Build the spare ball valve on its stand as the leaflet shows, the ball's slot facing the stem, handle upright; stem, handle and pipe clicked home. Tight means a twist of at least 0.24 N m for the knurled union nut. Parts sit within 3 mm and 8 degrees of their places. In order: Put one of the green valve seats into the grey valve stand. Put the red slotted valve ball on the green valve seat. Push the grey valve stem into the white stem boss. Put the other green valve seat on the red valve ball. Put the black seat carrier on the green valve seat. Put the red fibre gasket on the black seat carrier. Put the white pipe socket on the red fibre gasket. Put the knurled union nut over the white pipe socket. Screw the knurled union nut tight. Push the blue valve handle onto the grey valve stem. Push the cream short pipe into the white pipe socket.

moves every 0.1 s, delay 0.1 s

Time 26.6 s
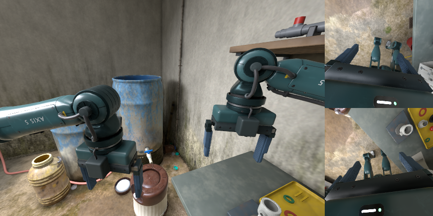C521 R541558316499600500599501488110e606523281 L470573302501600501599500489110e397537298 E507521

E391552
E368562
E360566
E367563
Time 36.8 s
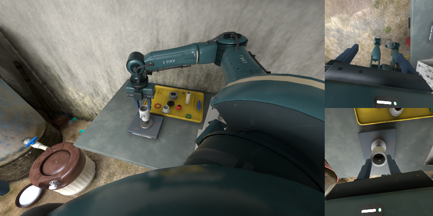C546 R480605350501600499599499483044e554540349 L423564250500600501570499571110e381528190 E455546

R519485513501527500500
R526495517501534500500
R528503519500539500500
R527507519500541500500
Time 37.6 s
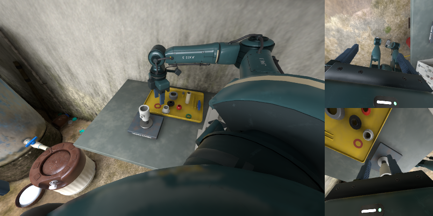C546 R499606363500600500533500406047e571541344 L423564250500600501570499571110e381528190 E455546

R521512514500542500500
R521511514500541500500
R521512514501542500500
R520512514501542500500
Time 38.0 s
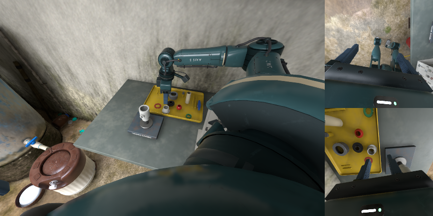C546 R508611370500600500473500404047e576542341 L423564250500600501570499571110e381528190 E455546

R521514514500542500500
R521514514500542500500
R522516514500542500500
R522518515500541500500
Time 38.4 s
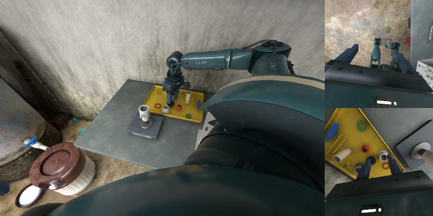C546 R516617375500600500423500436047e580543339 L423564250500600501570499571110e381528190 E455546

R522522516500540500500
R521524514501537499500
R516524510501529499500e499501502
R510522506500520500500e498500502
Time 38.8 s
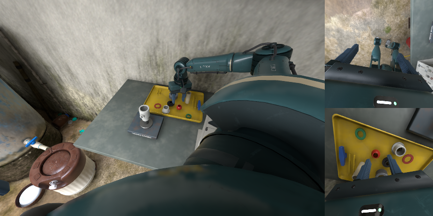C546 R525626381501600500401500483047e581544338 L423564250500600501570499571110e381528190 E455546

R504514504500510501500
R501505501500503500500
hold
hold
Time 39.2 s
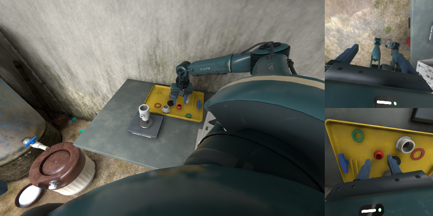C546 R526629382500600500400500492047e580543339 L423563250500600501570500571110e381528190 E455546

R500500500
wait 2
R500504499500512500495
R500508499500523500500
R500511499500524500500
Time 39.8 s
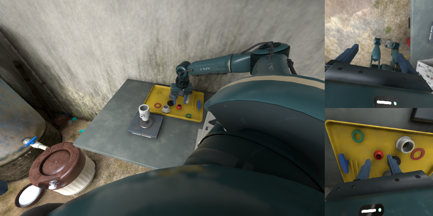C546 R526630382500600500400500503047e579544339 L423563250500600501570499571110e381528190 E455546

R500511500500518500500
R501513500500510500500
R501514500500504500500
R500510500
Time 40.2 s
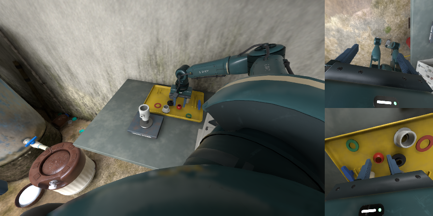C546 R526635382500600500403500525042e578545340 L423563250500600501570499571110e381528190 E455546

hold
R500500500
hold
hold
hold
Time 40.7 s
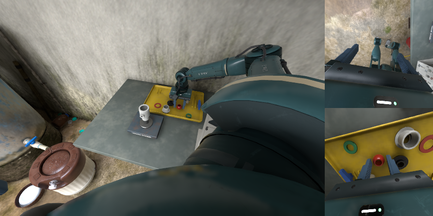C546 R526637382500600500403500525042e577545340 L423563250500600501570500571110e381528190 E455546

R500500500500500500460
R500500500500500500460
R500500500500500500460
hold
hold
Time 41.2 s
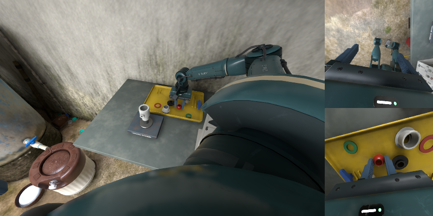C546 R526637382500600500403500525032e577545340 L423563250500600501570499571110e381528190 E455546

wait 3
R498487498500493500500
R494474496500483500500
R488467492500473500500
R483469489500465500500
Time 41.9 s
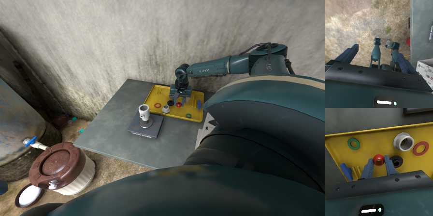C546 R524628380500600500400500503032e580544339 L423563250500600501570500571110e381528190 E455546

R481472488500460500500
R480475487500459500500
R480478487500459500500
R480481487500459500500e495494505
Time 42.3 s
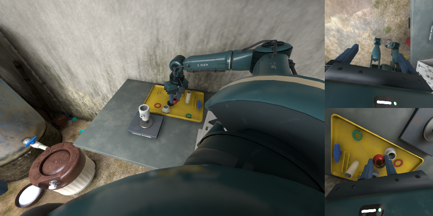C546 R516618375500600500415500448032e579542339 L423563250500600501570500571110e381528190 E455546

R481482488500459500500
R482483487499459500500
R482484487499459499500
R481484488500459500500
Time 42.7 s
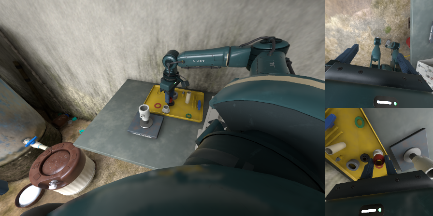C546 R508610369500600500459500409032e576541341 L423563250500600501570500571110e381528190 E455546

R481484488500459500500
R481484487500459500500
R481485487500459500500
R480485487499459500500e486494507 Le500501500
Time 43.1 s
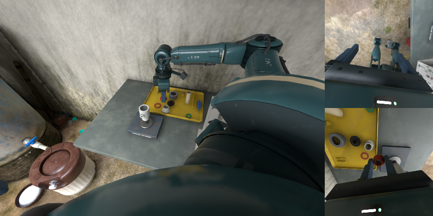C546 R500604364500600501517501401032e572540343 L423563250500600501570500571110e381528190 E455546

R478485486499459500500
R478485485500459500500
R476485484500458500500
R475485483500459500500
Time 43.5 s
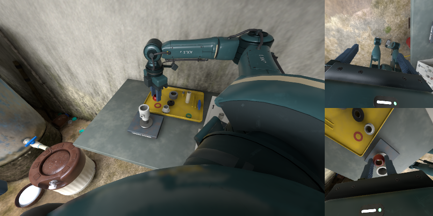C546 R491597358500600500570500428032e565538346 L423563250500600501570500571110e381528190 E455546

R474488482500463500500
R474492483500468500500
R479501486500475500500e480495505
R487509491500483500500e487497503
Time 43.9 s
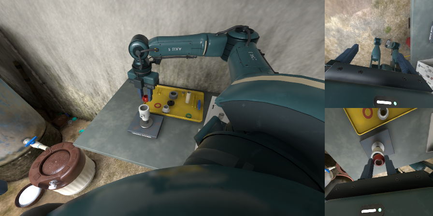C546 R480594351500600500595500467032e556536349 L423563250500600501570500571110e381527190 E455546

R494508496500492500500e492502502
Re497503501
R500501500500500500500
hold
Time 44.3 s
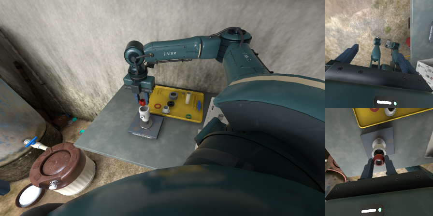C546 R479598350500600500597500474032e554538349 L423564251500600501570499571110e381528190 E455546

hold
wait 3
R500511500
R500521500
R500523500
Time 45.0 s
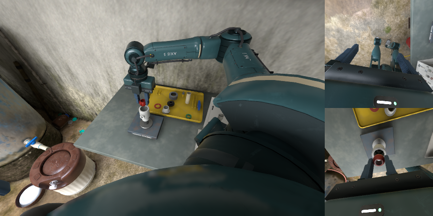C546 R479601350500600500597500474032e554539349 L423564251500600501570499571110e381528190 E455546

R500517500
R500509500
hold
hold
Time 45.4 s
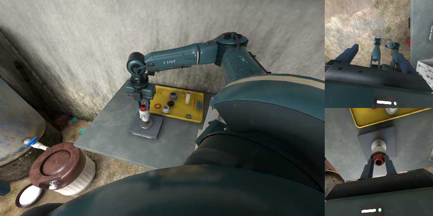C546 R479607350500600500597500474032e554541349 L423564250500600501570500571110e381528190 E455546

R500500500500500500511
hold
hold
hold
